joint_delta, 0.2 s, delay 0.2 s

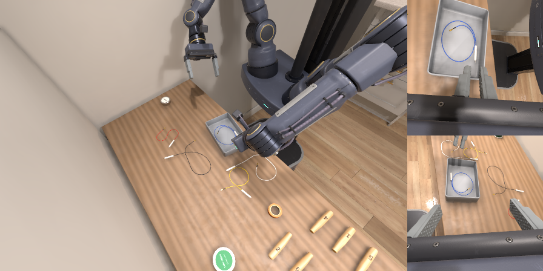R joints 8 12 5 118 45 47 48, 421 -90 198, 22 77 -60, 95 -4 30, 110. L joints 19 28 7 101 10 66 78, 411 198 106, -18 -58 -80, -97 0 23, 13. Torso joints 516. Camera 675 501 701, -19 -53 -83, -89 45 -8

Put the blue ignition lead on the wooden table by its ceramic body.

R500500500500500501500500 L487532502525500447498500
